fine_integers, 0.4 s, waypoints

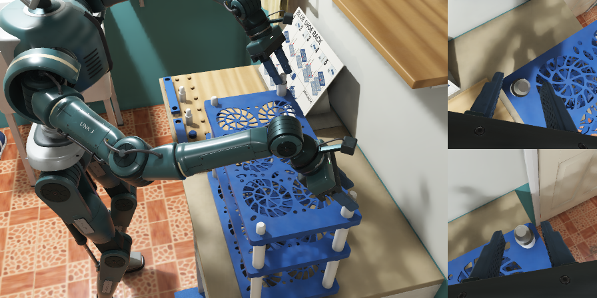R 687 -520 377, 67 -8 -74, -12 -99 0, 48. L 628 -88 378, 45 -33 -83, -59 -81 0, 48. Base. Camera 390 -1112 1086, 5 73 -69, 100 -8 -1
68738,-51961,37691,28810,-1689,11236,4757,62768,-8807,37817,26968,-8773,8285,4824,0,0,0

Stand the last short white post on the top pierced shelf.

66362,-49400,41013,28900,-1504,11159,4757,61861,-7986,40317,26968,-8773,8291,4824,-23,9,1
